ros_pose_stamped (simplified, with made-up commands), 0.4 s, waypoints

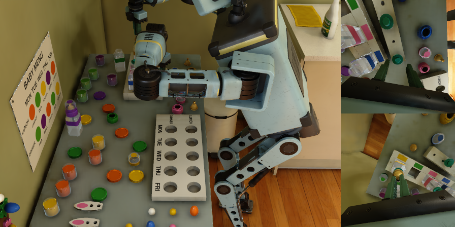R 580 -219 173, -1 -1 -100, -77 64 0, 9. L 428 35 112, -1 1 -100, -93 37 1, 45. Base. Camera 92 1408 1050, 15 -76 -63, -98 -20 0
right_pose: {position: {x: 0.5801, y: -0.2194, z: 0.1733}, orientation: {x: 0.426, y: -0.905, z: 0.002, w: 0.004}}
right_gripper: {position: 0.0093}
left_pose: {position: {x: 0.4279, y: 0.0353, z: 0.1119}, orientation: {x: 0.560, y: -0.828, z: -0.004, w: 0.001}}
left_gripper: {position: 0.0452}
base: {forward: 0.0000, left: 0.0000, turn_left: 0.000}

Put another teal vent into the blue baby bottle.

right_pose: {position: {x: 0.5801, y: -0.2193, z: 0.1684}, orientation: {x: 0.426, y: -0.905, z: 0.002, w: 0.003}}
right_gripper: {position: 0.0003}
left_pose: {position: {x: 0.4283, y: 0.0344, z: 0.1080}, orientation: {x: 0.561, y: -0.828, z: -0.005, w: 0.002}}
base: {forward: 0.0000, left: 0.0001, turn_left: 0.000}
